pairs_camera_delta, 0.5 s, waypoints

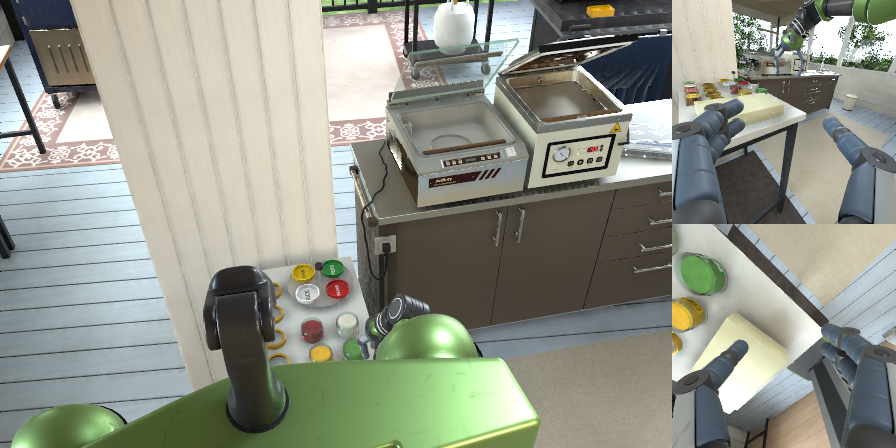R 120 353 1634, 6 77 64, 84 31 -45, 80, tips 0 -49 146, 12 48 147, -12 48 147. L -107 600 1361, 49 -57 66, 87 27 -41, 87, tips 0 53 145, 12 -52 146, -12 -52 146. Base. Camera 2336, -5 -77 -63

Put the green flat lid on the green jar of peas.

R: position x=+0 y=+0 z=+0 rotation rx=+0.0 ry=+0.0 rz=+0.0 grip=-1 thumb thumb_x=+0 thumb_y=+0 thumb_z=+0 index index_x=+0 index_y=+0 index_z=+0 middle middle_x=+0 middle_y=+0 middle_z=+0 | L: position x=+0 y=+0 z=+0 grip=+1 thumb thumb_x=+0 thumb_y=+0 thumb_z=+0 index index_x=+0 index_y=+0 index_z=+0 middle middle_x=+0 middle_y=+0 middle_z=+0 | base forward=-19 left=-151 turn_left=+11.6
